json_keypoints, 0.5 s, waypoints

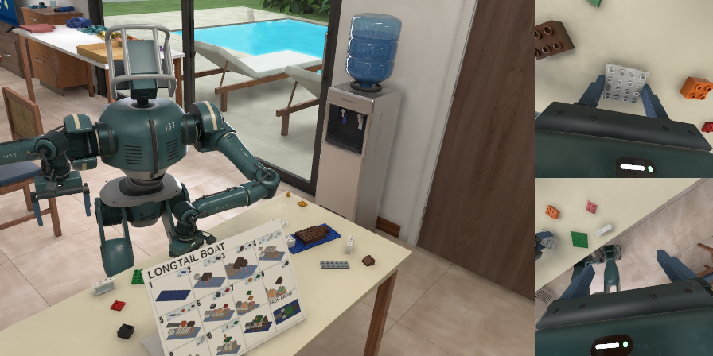R 332 -300 268, 0 1 -100, 0 -100 -1, 110. L 378 28 18, 0 1 -100, 52 -85 -1, 63. Base. Camera 1513 -333 967, -78 43 -46, 46 89 6
{"right": {"points": [331.4, -300.5, 388.2, 331.6, -234.8, 268.6, 331.8, -364.8, 267.9]}, "left": {"points": [377.8, 27.1, 137.8, 399.4, -7.1, 17.5, 355.9, 63.4, 18.1]}, "base": [0.0, 0.0, 0.000]}

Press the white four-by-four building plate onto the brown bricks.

{"right": {"points": [331.6, -299.9, 388.4, 331.5, -234.9, 268.4, 331.7, -364.9, 268.4]}, "left": {"points": [376.8, 80.5, 183.4, 397.0, 56.5, 63.3, 357.1, 106.3, 63.5]}, "base": [-0.2, 0.3, 0.000]}
